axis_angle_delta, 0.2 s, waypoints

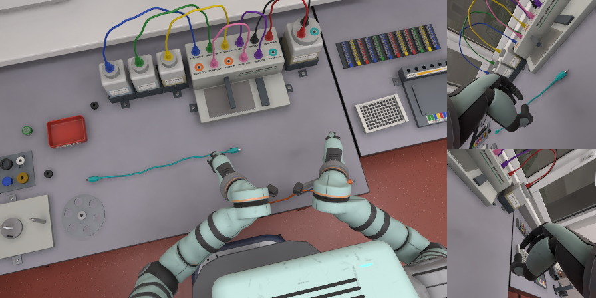R 381 -257 814, 18 -34 -92, 91 -30 28, 5, tips 15 27 90, 15 52 92, 6 36 62. L 390 41 815, 9 24 -97, -97 -21 -15, 5, tips 15 -27 90, 15 -52 92, 6 -36 62. Base. Camera 188 71 1801, 25 -6 -97, -22 -98 0

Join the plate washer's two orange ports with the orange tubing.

right position: -3.2 -1.1 -1.8; rotation: -0.62 0.61 0.49 14.2; gripper: 0.5; thumb: 0.0 0.0 0.0; index: 0.0 0.0 0.0; middle: 0.0 0.0 0.0
left position: -3.9 0.4 -1.8; rotation: 0.85 0.41 -0.31 12.8; gripper: 0.5; thumb: 0.0 0.0 0.1; index: 0.0 0.0 0.0; middle: -0.1 -0.1 -0.1
base: 0.0 0.0 0.0
